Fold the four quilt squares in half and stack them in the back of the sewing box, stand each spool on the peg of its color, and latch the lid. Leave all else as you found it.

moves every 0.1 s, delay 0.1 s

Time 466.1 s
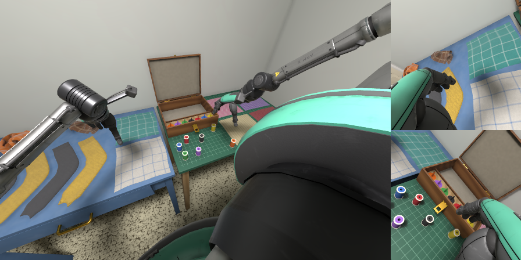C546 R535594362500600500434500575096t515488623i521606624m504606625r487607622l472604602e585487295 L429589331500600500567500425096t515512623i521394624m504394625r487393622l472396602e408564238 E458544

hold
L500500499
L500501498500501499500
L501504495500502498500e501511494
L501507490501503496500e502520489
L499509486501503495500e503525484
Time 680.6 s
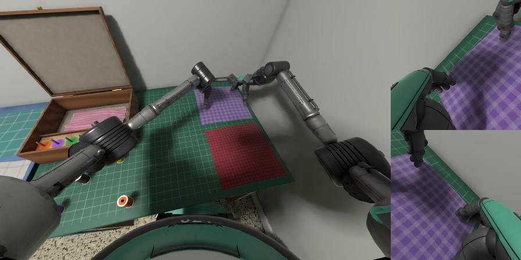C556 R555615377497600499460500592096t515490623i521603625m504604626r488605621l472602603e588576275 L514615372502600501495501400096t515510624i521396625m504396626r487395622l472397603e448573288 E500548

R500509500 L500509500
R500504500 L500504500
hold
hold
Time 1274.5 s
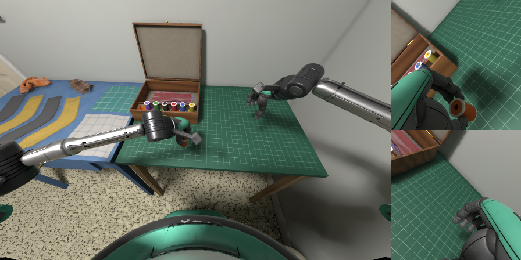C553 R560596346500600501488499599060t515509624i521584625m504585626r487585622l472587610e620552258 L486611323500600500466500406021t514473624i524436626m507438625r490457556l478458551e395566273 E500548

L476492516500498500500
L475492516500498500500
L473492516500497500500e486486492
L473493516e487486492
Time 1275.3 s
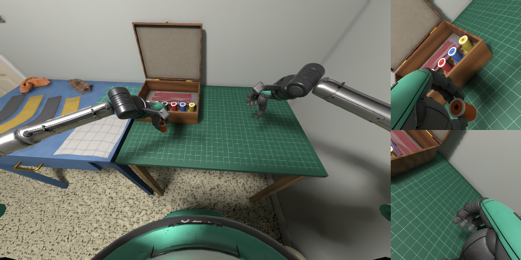C553 R560595346500600501488499599060t515509624i521584625m504585626r487585622l472587610e620552258 L463606338500600501472501404021t514473624i524436626m507438625r490457556l478458551e385556265 E500548

L473495518500498500500
L473496518500498500500
L474497518500498500500t504479494i498513496
L474497519500498500500
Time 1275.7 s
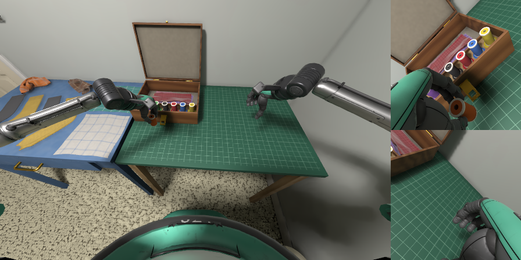C553 R560595346500600501488499599060t515509624i521584625m504585626r487585622l472587610e620552258 L451604346500600500475500403021t514473624i524436626m507438625r490457556l478458551e382554263 E500548

L476497520501498500500
L476498520501497500500
L477498521500496500500
L477498522500496500500
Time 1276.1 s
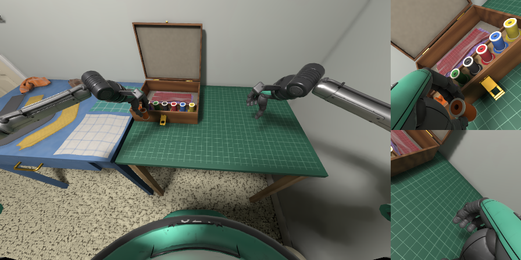C553 R560595346500600501488499599060t515509624i521584625m504585626r487585622l472587610e620552258 L440603355500600501480501402021t515473624i525436626m507438625r490457556l478458551e382553263 E500548

L477498523501497500500
L477499524501496500500
L480499524500496500500e506498511
L483500525500496500500
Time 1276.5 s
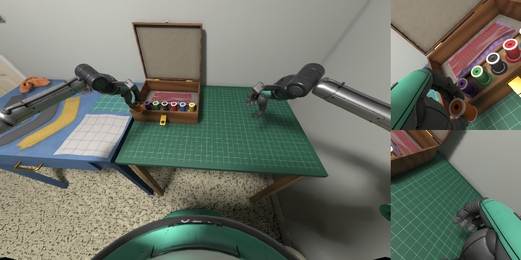C553 R560595346500600501488499599060t515509624i521584625m504585626r487585622l472587610e620552258 L431603366501600500485501401021t515473624i525436626m507438625r490457556l478458551e384553267 E500548

L487500527501497500500
L491503527501497500500
L494506524
L496507519
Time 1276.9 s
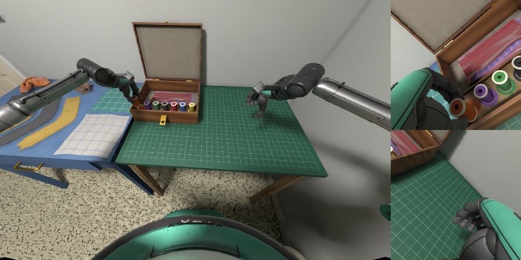C553 R560595346500600501488499599060t515509624i521584625m504585626r487585622l472587610e620552258 L426605377501600501489501401021t515473624i525436626m507438625r490457556l478458551e390554274 E500548

L498505514501499501500
L499503509
hold
hold
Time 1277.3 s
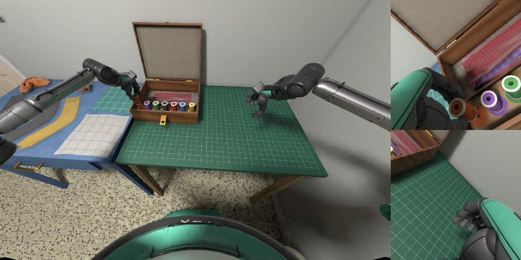C553 R560595346500600501488499599060t515509624i521584625m504585626r487585622l472587610e620552258 L426606382500600501490501401021t515473624i525436626m507438625r490457556l478458551e393555277 E500548

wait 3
L500500500
hold
L500501501
L499502501t505479493m499507497
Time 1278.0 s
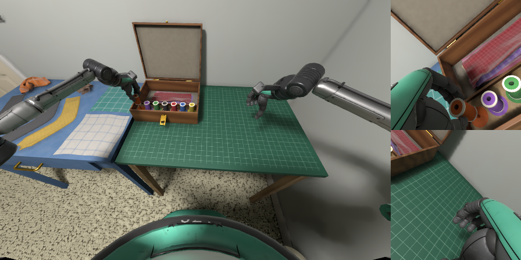C553 R560595346500600500488500599060t515509624i521584625m504585626r487585622l472587610e620552258 L426606382500600501490501401021t515473624i525436626m507438625r490457556l478458551e393555277 E500548

L499503500
L500504500
L500504500
L500504500t503480494i497514495
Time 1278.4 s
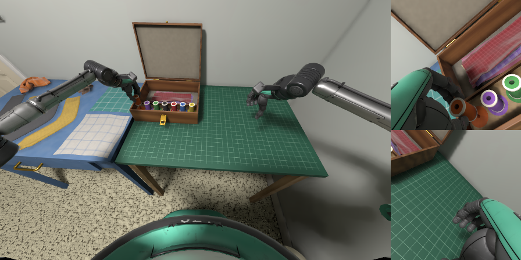C553 R560595346500600500488500599060t515509624i521584625m504585626r487585622l472587610e620552258 L426608382500600501490501401021t516472624i525435626m506438625r490457556l478458551e393556277 E500548

L500504500
L500504500
L500503500
L500503500
